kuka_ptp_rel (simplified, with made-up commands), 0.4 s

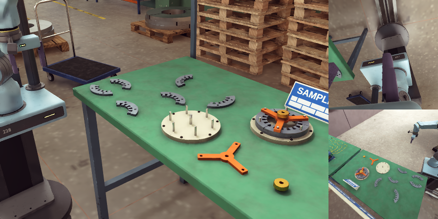R joints -44 14 -61 103 -9 82 139, 470 -47 282, 2 2 -100, -7 -100 -2, 72. Torso joints 498. Base. Camera 1483 -369 636, -66 59 -46, 67 74 -2

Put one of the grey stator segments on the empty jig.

PTP_REL {A1 0.17, A2 0.13, A3 0.05, A4 -0.08, A5 0.10, A6 0.05, A7 -0.17}
SET_base({forward 30.0, left -2.2, turn_left 8.60})
